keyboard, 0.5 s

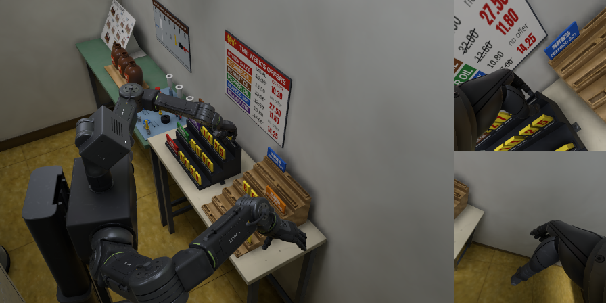R 157 938 663, 0 100 0, 98 0 19, 81, tips 13 -10 103, 18 89 104, 3 90 105, -11 90 102, -24 88 86. L 14 1108 1294, 4 100 3, -86 5 -51, 11, tips 12 -23 104, 12 -56 105, 6 -37 62, -8 -34 56, -18 -33 50. Base. Camera 1344, 0 67 74, 100 0 0

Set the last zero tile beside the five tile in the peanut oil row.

L> a1 f36 s118 j1 x1
